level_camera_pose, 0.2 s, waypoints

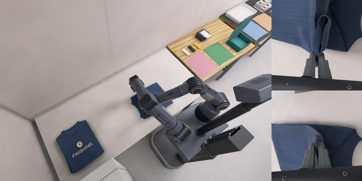R 205 1213 467, 23 96 16, -79 28 -54, 6. L 81 1213 650, 23 96 15, -80 27 -54, 5. Base. Camera 1355, 4 88 47, 100 -4 0
R551803367523596516421528446006 L520803413523596515420527446005 B500500500

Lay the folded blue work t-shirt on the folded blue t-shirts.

R548810365526595518422532446005 L517809410526595517421531447005
